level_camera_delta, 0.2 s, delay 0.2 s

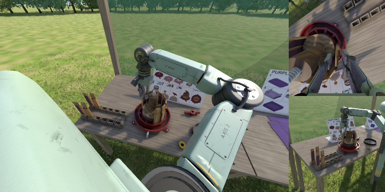R -1 404 430, 0 100 1, -72 -1 69, 28. Base. Camera 1351, 0 69 72, 100 0 0

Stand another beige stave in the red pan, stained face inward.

R484416485500505500500
